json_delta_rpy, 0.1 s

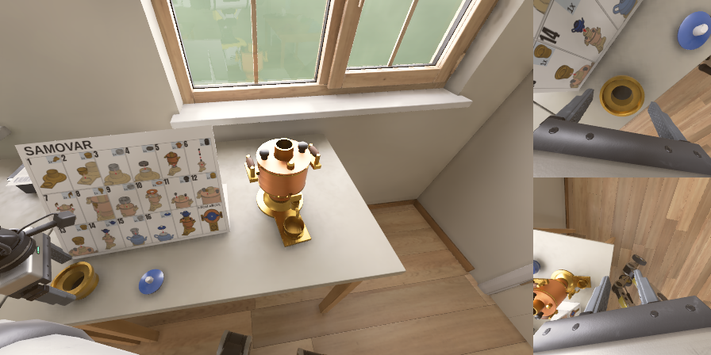R 319 -320 364, 0 0 -100, -73 -68 0, 42. L 174 475 63, 0 0 -100, -66 -75 0, 96. Base. Head 11 46. Camera 119 15 525, 68 13 -72, 19 -98 0

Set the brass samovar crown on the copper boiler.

{"left": {"position": {"x": -0.4, "y": 0.0, "z": -6.8}}}
